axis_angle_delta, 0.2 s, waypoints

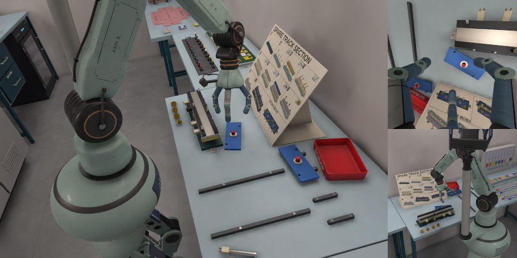R 381 101 121, -11 -29 -95, 41 86 -31, 93, tips 0 -55 147, 47 27 147, -47 27 147. Base. Camera 179 -620 677, 7 77 -63, 97 -20 -13

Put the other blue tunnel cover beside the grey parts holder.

position: 0.8 0.7 -0.8; rotation: -0.87 0.41 0.26 5.8; gripper: 9.4; thumb: 0.0 0.0 0.0; index: 0.0 0.0 0.0; middle: -0.1 0.0 0.0
base: 0.0 0.0 0.0
